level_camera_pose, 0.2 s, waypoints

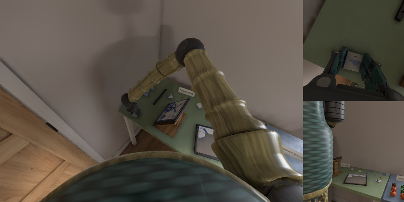R -133 857 589, 11 97 23, 91 -1 -41, 49. Camera 884, 0 77 64, 100 0 0
R467714397511597523591499459049

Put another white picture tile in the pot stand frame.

R467712397511597523591500459043
